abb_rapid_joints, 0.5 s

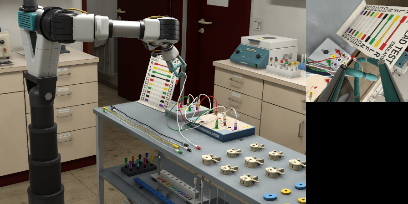R joints 89 33 -105 99 55 -52 69, 739 -41 198, 54 22 -81, 81 15 57, 33, tips 0 53 154, 7 3 198, -7 3 198. Torso joints 489. Base. Camera -838 -1829 763, 60 75 -28, 79 -62 2
MoveAbsJ [88.8,33.3,-105.4,99.3,54.7,-51.9,68.9], vmax, fine, tool0;
g_MoveTo 32.7;
Set_thumb [0.0,53.1,154.1];
Set_index [7.1,2.6,197.6];
Set_middle [-7.0,2.8,197.5];
Set_torso [488.9];
Set_base [0.0,0.0,0.0];

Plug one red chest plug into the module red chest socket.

MoveAbsJ [86.9,36.1,-113.5,82.7,66.3,-14.2,29.3], vmax, fine, tool0;
g_MoveTo 17.3;
Set_index [-1.8,1.0,194.3];
Set_middle [2.5,2.0,194.2];
Set_torso [487.2];
Set_base [0.1,0.1,0.0];
